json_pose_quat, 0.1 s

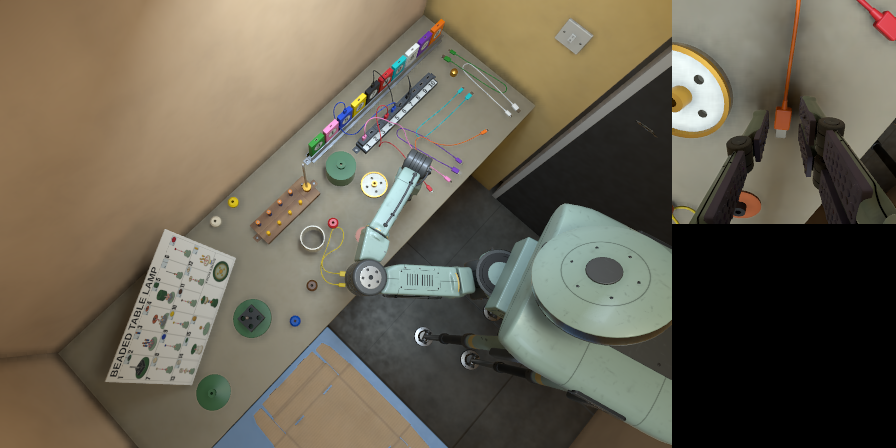R 553 -163 46, -1 8 -100, -99 -15 0, 27. Base. Camera 552 329 1440, 10 -21 -97, -87 -49 1
{"arm": {"position": [0.553, -0.163, 0.046], "rotation": [0.024, -0.757, 0.652, 0.030], "gripper": 0.027}, "base": [0.000, 0.000, 0.000]}

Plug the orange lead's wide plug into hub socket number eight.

{"arm": {"position": [0.553, -0.163, 0.028], "rotation": [0.026, -0.755, 0.655, 0.030]}}
